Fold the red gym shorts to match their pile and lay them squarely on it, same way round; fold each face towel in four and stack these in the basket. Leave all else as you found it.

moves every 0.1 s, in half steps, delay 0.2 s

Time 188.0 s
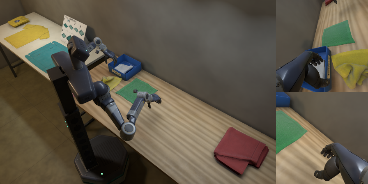C544 R512842572504600507566492575061t515509625i521585625m504585625r487585621l473586610e472797472 L419834692490600501402490517061t515491625i521415626m504415626r487414622l473414609e334812673

R490500526502498501500 L509502430498482495500
R491498531502498501500 L510504432498482495500l500499500
R488498532501498503500 L514504434498480495500
R487498534 L519504438498480495500
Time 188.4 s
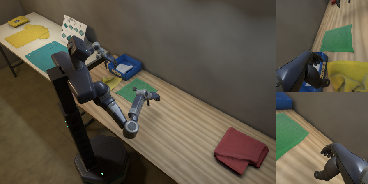C544 R510842578502600507565493576062t515508625i521585625m504586625r487586621l472588610e476798477 L421834677494600499400494504062t515492625i521415626m504415626r487414622l473412609e332818667

R486498536501498503500e528500530 L522506442496480494500e511518490
R485500539e529498533 L525508448496478494500
R486500542499498502500 L529508454498478495500
R485500544499496502500 L535508461497478497500
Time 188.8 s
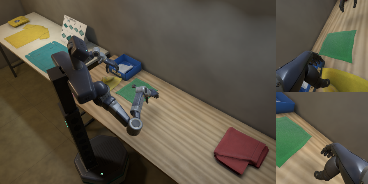C544 R507842586500600507564494577062t515508625i521585625m504586625r487586621l472588610e482798483 L427836664499600496401498487062t515492625i521415626m504415626r487414622l473412609e334823664

R481500546501496503500 L541508468497478497500
R478502554501496503500 L547510473497478497500
R476506559499494502500 L555514479498478499500
R471510564499494502500e531502564 L559518485498480499500
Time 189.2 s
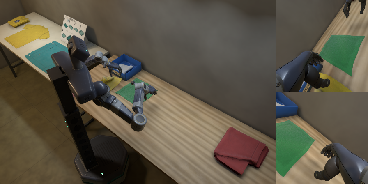C544 R503842597498600507562496579062t515508625i521585625m504586625r487586621l472588610e489800494 L436838656502600494404500470062t515492625i521415626m504415626r487414622l473412609e344827667

R471512566498494504500e528504565 L559518491498480499500
R473512560498494504500e522506564 L554520496499480497500
R476514555501494503500e514506557 L549522498499480497500
R482516545501496503500 L539522500498482499500
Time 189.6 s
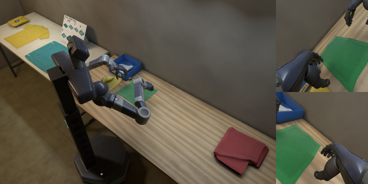C544 R497845611495600505558499582062t515508625i521585625m504586625r487586621l472588610e495801508 L450843655503600493410500456062t515492625i521415626m504415626r487414622l473412609e359829670

R487518534499496502500 L530522500498482499500
R492518523500496500500 L521524503501486498500
R498518514 L512524503501490498500
R500520509502498501500 L507526503501492498500e499508493
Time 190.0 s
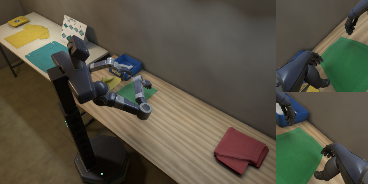C544 R495849619493600505555500583062t515508625i521585625m504586625r487586621l472588610e496802517 L457848655504600493417500444062t515492625i521415626m504415626r487414622l473412609e366831668

R499524506 L505528502
R498528504500500500500 L503530503500498500500
R499528502 L502530501500498500500
R499524502 L500526500500498500500
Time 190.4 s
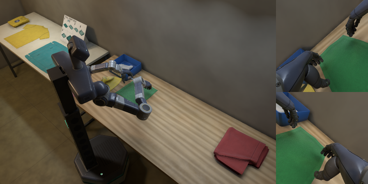C544 R495855621493600505554500584062t515508625i521585625m504586625r487586621l472588610e495806518 L459854656505600493419500441062t515492625i521415626m504415626r487414622l473412609e365833666

R499520502 L500522500500498500500
R500510500 L498512499
R499502497 L498504499
hold
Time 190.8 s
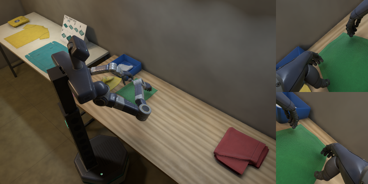C544 R495859622493600505554500584062t515508625i521585625m504586625r487586621l472588610e494808519 L459859656505600493420500440062t515492625i521415626m504415626r487414622l473412609e363835664

L498498499
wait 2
L497498501
R497498501
hold
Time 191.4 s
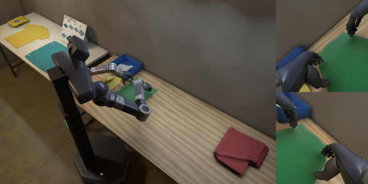C544 R495859622493600505554500584062t515508625i521585625m504586625r487586621l472588610e494808518 L459859656505600493420500440062t515492625i521415626m504415626r487414622l473412609e363835664

hold
hold
R499504497e502496501 L498504499
R499510497e502498501 L498510499
R499514497 L497514497
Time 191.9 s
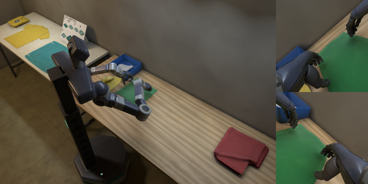C544 R495860622493600505554500584062t515508625i521585625m504586625r487586621l472588610e494808519 L459860656505600493420500440062t515492625i521415626m504415626r487414622l473412609e363835664

R496516498 L497516497
R496520498 L497520497
R499522497 L497522497e494502495
R499520497 L497522497e493500497
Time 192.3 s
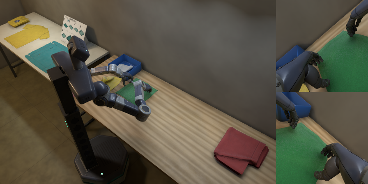C544 R495864622493600505554500584062t515508625i521585625m504586625r487586621l472588610e493810518 L459864656505600493420500440062t515492625i521415626m504415626r487414622l473412609e362836662

R497520497 L498520499
R497520497 L499518497
R499518497 L497518497
R498514499 L497516497
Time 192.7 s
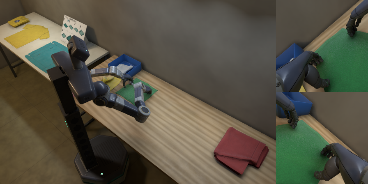C544 R495868621493600505554500584062t515508625i521585625m504586625r487586621l472588610e492812518 L459868656505600493420500440062t515492625i521415626m504415626r487414622l473412609e360837661

R498510499 L498510499
R498506499 L498504499
L498504499m500499500
hold
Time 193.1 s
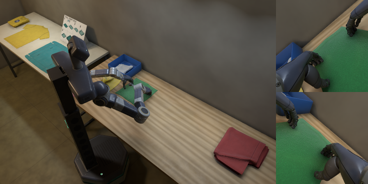C544 R495871621493600505555499584062t515508625i521585625m504586625r487586621l472588610e491813518 L459871656505600493420500440062t515492625i521415626m504415625r487414622l473412609e359837660

hold
Rt500504500i500495500m500496501r500495500l500497500 Lt500497499i500502499m500504500r500504500l500504500
Rt500505500m500495500l500496500 Li500503499m500505500r500505500
Ri500495500r500495500 Lt500495500i500504500r500505500l500504500
Rt500505500i500495500m500495500r500495500l500497499 Lt500495500i500506500m500505500r500505500l500504500
Ri500495500m500495500r500495500l500497500 Lt500494500m500505500r500505500l500504500
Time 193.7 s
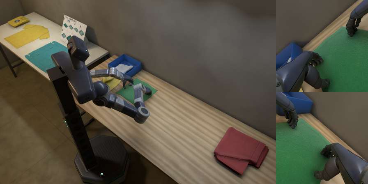C544 R495871621493600505554499584056t515511625i521581625m504583625r487582621l472584610e491813518 L459871656506600493420501440058t515490624i521417625m504417625r487418622l473416609e359838660

Rt500504500i500495500r500495500l500496500 Li500505500r500505500l500504500
Rt500504500i500495500m500496501r500495500l500495500 Lt500495500i500505500m500504500r500505500l500504500
Rt500504500i500495500m500496501r500495500 Li500505500m500504500r500505500l500504500
Rt500505500i500495500m500496501r500495500l500496500 Lt500496500i500505500m500504500r500505500l500504500
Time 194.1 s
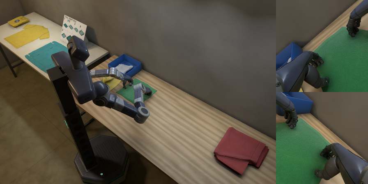C544 R495871621493600505554499584048t515514625i521576625m504579625r487576621l472580609e491813518 L459871656506600493420501440048t515485624i521422625m504422625r487423622l473420609e359838660

Rt500505500i500495500m500495500r500495500l500495500 Lt499496500i500505500m500504500r500506500l500503500
Rt500505500i500495500m500495500r500495500l500495500 Lt500496500i500505500m500504501r500506500l500504500
Rt500505500i500495500m500495500r500496500l500495500 Lt500496500i500505500m500504501r500506500l500504500
Rt500505500i500495500m500495500r500496500l500495500 Lt500495500i500505500m500504501r500506500l500504500
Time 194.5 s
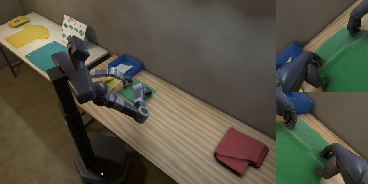C544 R495871622493600505554499584039t515519625i521570625m504575625r487570621l472574609e491813518 L459871656506600493420500440040t515482624i521428625m504427625r487429622l473425609e359838660

Rt500505500i500495500m499495500r500496500l500495500 Li500505500m500505500r500506500l500504500
Rt500506500i500495500m499495500r500496500l500495500 Lt500495500i500505500m500505500r500506500l500505500
Rt500506500i500495500m500495500r500496500l500495500 Lt500495500i500505500m500505500r500506500l500505500
Rt500506500i500495500r500496500l500495500 Lt500495500i500506500m499505500r500506500l500506500
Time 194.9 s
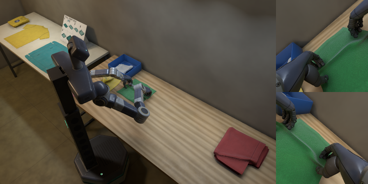C544 R494871622493600505554499584029t515523625i521564625m504570625r487565621l472568609e491813518 L459871656506600493420501440031t515479624i521433626m505431625r487436622l472430609e359838660

Rt500506500i500494500m500496501r500496500l500495500 Lt500495500i500506500m499505500r500506499l500506500
Rt500507499i500494499m500496500r500495500l500495500 Lt500495500i500506500m500505500r500506499l500506500
Rt500507499i500494499m499495500r500495500l500494500 Lt500494500i500507500m500505500r500506500l500506500
Rt499507500i500494500m499494500r500495500l501494500 Lt499494500i500507499m500505500r500505500l500506500
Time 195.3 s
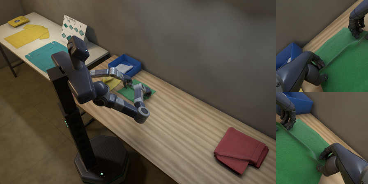C544 R494871622493600505554499584018t515529625i521558626m505566626r487560621l472562609e491813518 L459871655506600493420500440021t515475625i521439626m504437625r487443622l472437610e359838660

Rt499506500m500499500r500495500l501494500 Lt499493500i500508499m500505500r500505500l500506500
Rt499507500i500495500r500495500l500494500 Lt499492499i499508499m500505500r500506500l500506500
Rt500509499i500493499r500495500l500495500 Lt499491499m500506500r500504500l500506500
Rt500511497i499495498m500496499r500498500l500499500 Lt499491499i500507498m500506499l501505500
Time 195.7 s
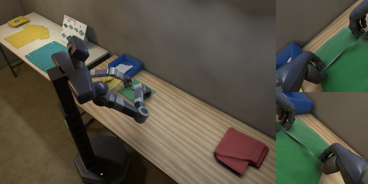C544 R494870622493600505554499584011t515532626i521553626m504564626r487554621l473555609e491813518 L459871655506600493420500440012t516470625i522445626m504441626r487450622l472445610e359838660

Rt502523491i499488495m500492498r500498500 Lt499497499m500507499
Rt503534485i498483493m500488497l500501500 Lt500485496i499510497m500504498
Rt504535483i498481491m500489496 Lt502473490i498516494m500506497
Rt504533484l500499500 Lt503464484i497520490m500508495
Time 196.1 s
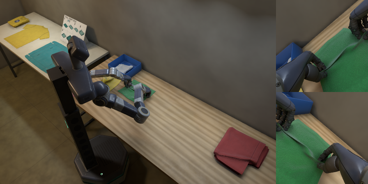C544 R494871621493600505554499584006t515536625i522552626m505562625r487550622l472552609e491813518 L459870655506600493420500440006t516468625i522448626m504446626r487453622l473450610e359838660

Ri499479491m500495498 Li496520491
hold
Li496520491
Rr500499500
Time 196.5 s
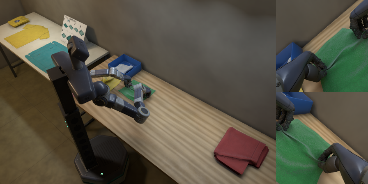C544 R494871621493600505554499584002t515538624i521553626m504557624r487550621l472552609e491813518 L459871655505600493420500440001t515464624i522450626m503447625r487453622l473451610e359838660

R499504497 Lt504467485
Lm501508497
hold
hold
Lt504466485m502508496
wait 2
Lm500509496
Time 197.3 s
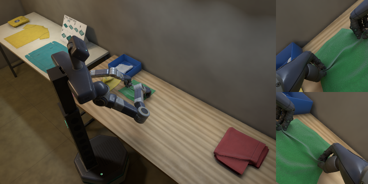C544 R495871621493600505554499584002t515538625i521553626m504557624r487549621l472551609e491813518 L459871655506600493420500440001t515464625i522450626m504447625r487453622l473451610e359838660

hold
hold
hold
R499496497 L497498501
R499488497 L497490501
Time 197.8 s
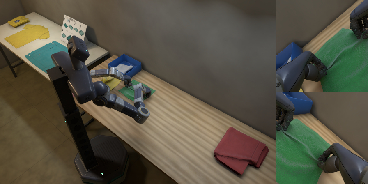C544 R495871621493600505554499584002t515538625i521553626m504557624r487549621l472551609e491813518 L459871655506600493420500440001t515464625i522450626m503447625r487453622l473451610e359838660

R499480497 L498482499
R499474497 L498474499
R499472497e510480502 L498470499
R499470497 L496470498
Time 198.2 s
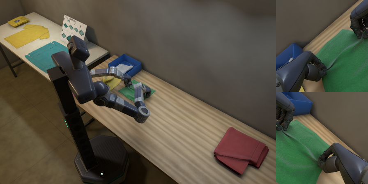C544 R495867621493600505555500584002t515538625i521553626m504556624r487549622l472551609e492812518 L459867656505600493420500440000t515463625i522449626m503447626r487453622l473451610e360837661

R499468497 L499470497
R499468497 L499468497
R500464496 L497464497
R500464496 L497462497e518486519
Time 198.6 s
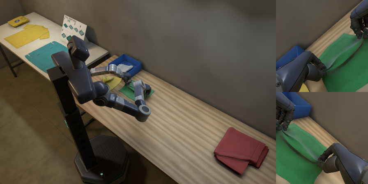C544 R495860621493600505555500584002t515538625i521553626m504556624r487549622l472551609e494808517 L459860655505600493420500440000t515463625i522449626m503447626r487453622l473451610e363836663

R500462491499500502500 L499462493499500502500e523484521
R499460488497500503500 L498460490e527486519
R500458485 L498458486497500501500e529486518
R497458481497500501500 L497458481497500503500e531484518
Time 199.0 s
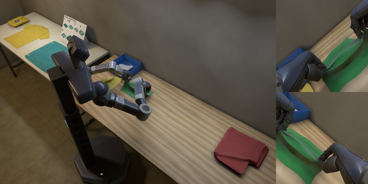C544 R495852619492600504555501584002t515538625i521553626m504557624r487549621l472551609e496804517 L459852654504600493420499440000t515463625i522449626m503447626r487453622l473451610e367833667

R497458477497500503500 L497460477e535484516
R496462474 L496464474499500502500e534484513
R496468474499500502500 L496468474497500503500
R496474474497500503500 L496472474
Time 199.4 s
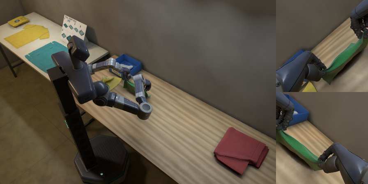C544 R494843615490600502555503584002t515538625i521553626m504557624r487549621l472551609e497799513 L458843649503600491420497440000t515463625i522449626m503447626r487453622l473451610e375829670

R496478474 L496478474497500503500
R497482472497500503500 L494484473496500505500
R493486471496500505500e499484478 L493486473496500505500
R493488471496500505500 L493488471497500503500
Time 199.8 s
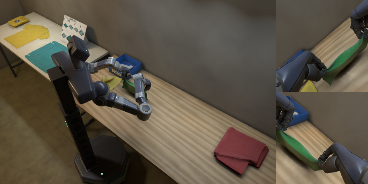C544 R494838609489599500555506584002t515538625i521553626m504557624r487549621l472551609e496796509 L458838643500599488420493440000t515463625i522449626m503447626r487453622l473451610e381827671

R493490471496500505500 L492490470497500503500
R493490471497500503500 L493490473497500503500
R493492473497498503500 L493492473497500503500e523488503
R492494474497498503500 L492496474498500504500e520484509
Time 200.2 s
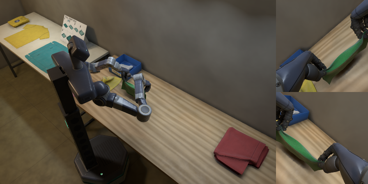C544 R492836602485599497555510583002t515538625i521553626m504556624r487549621l472551609e495794504 L456836637498599485421489440000t515463625i522449626m503447626r487453622l473451610e387827670

R493496477497500503500 L493498477498500504500e516484509
R496498480 L493498482e512486508
R497500488 L496498489
hold
